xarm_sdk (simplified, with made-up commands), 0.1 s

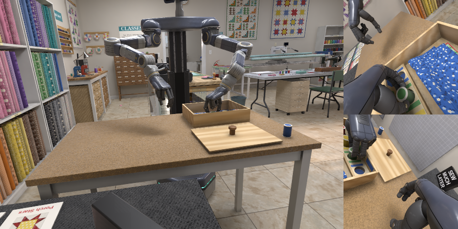R 567 -201 132, 0 1 -100, 86 50 1, 49, tips 15 15 125, 24 79 126, 6 79 126, -10 40 66, -22 39 60. L 561 51 61, 0 0 -100, 0 100 0, 26, tips 14 -24 124, 24 -65 126, 6 -66 125, -10 -43 56, -22 -42 51. Base. Camera 1547 -316 360, -95 14 -28, 16 99 -5
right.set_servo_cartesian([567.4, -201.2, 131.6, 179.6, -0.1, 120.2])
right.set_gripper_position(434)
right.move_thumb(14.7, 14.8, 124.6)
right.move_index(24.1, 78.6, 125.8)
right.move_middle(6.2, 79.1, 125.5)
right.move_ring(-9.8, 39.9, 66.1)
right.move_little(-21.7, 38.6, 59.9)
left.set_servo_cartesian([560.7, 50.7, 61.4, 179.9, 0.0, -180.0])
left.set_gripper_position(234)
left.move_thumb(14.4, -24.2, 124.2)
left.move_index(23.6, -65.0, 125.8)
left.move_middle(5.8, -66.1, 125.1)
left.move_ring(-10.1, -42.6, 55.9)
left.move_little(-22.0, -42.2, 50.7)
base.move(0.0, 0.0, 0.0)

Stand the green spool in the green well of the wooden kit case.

right.set_servo_cartesian([567.3, -201.2, 131.4, 179.6, -0.1, 120.2])
right.set_gripper_position(432)
right.move_thumb(14.9, 15.4, 124.6)
right.move_index(24.0, 78.0, 125.8)
right.move_middle(6.1, 78.4, 125.5)
right.move_little(-21.4, 38.5, 59.2)
left.set_servo_cartesian([560.7, 50.7, 61.7, 179.9, 0.0, -180.0])
left.set_gripper_position(102)
left.move_thumb(15.4, -26.7, 123.7)
left.move_index(23.6, -63.0, 125.3)
left.move_middle(5.8, -64.6, 124.6)
left.move_ring(-10.6, -42.1, 56.5)
left.move_little(-21.7, -42.2, 50.6)
base.move(0.0, -0.2, 0.0)
